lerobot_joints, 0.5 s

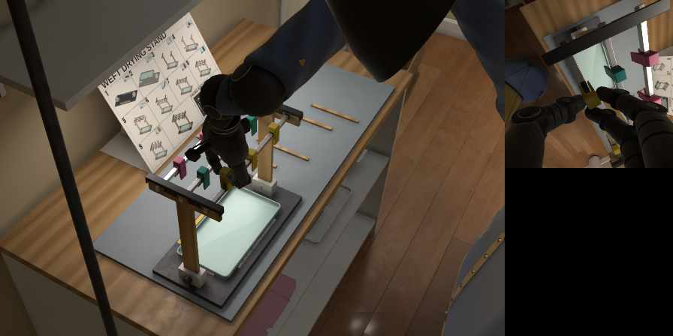R joints 147 -2 -123 100 -68 46 -149, 672 79 365, 10 -26 -96, 82 -53 22, 5, tips 0 -15 176, 15 19 178, -15 5 176. Torso joints 628. Base. Camera 248 908 1318, 29 -64 -71, -91 -41 0
{"j1.pos": 146.7, "j2.pos": -1.5, "j3.pos": -123.4, "j4.pos": 99.7, "j5.pos": -67.6, "j6.pos": 46.0, "j7.pos": -148.5, "grip.pos": 3, "thumb_x.pos": 0.0, "thumb_y.pos": -15.2, "thumb_z.pos": 175.6, "index_x.pos": 15.2, "index_y.pos": 18.7, "index_z.pos": 177.9, "middle_x.pos": -15.2, "middle_y.pos": 5.0, "middle_z.pos": 175.9, "t1.pos": 628.2, "forward.pos": 0.0, "left.pos": 0.0, "turn_left.pos": 0.0}

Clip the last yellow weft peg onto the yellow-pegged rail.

{"j1.pos": 145.8, "j2.pos": -1.4, "j3.pos": -123.2, "j4.pos": 100.5, "j5.pos": -67.2, "j6.pos": 44.8, "j7.pos": -147.4, "grip.pos": 0, "thumb_x.pos": 0.0, "thumb_y.pos": -7.1, "thumb_z.pos": 172.4, "index_x.pos": 15.2, "index_y.pos": 4.8, "index_z.pos": 172.9, "middle_x.pos": -15.2, "middle_y.pos": 2.8, "middle_z.pos": 175.0, "t1.pos": 628.2, "forward.pos": 0.0, "left.pos": 0.0, "turn_left.pos": 0.0}
